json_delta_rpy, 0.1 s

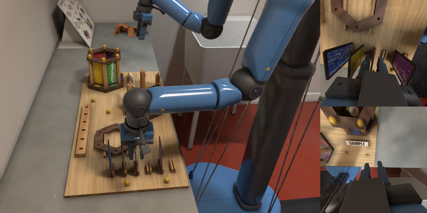R 425 -407 222, 14 -8 -99, 25 -96 11, 23. L 484 242 86, 0 -14 -99, -100 0 0, 23. Base. Camera 521 884 726, -13 -81 -58, -99 13 4

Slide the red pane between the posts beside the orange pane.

{"left": {"grip": 0.00}}
